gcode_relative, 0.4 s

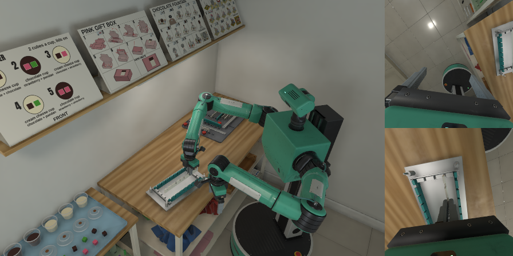R 601 -125 105, -1 0 -100, -50 86 1, 3. L 587 275 319, 0 0 -100, 0 -100 0, 110. Base. Camera 917 1061 1329, -21 -78 -59, -97 25 2

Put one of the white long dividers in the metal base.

T1 G91 G1 X1.7 Y-1.1 Z-20.3 A-0.5 B-0.1 C-0.5 S0.5
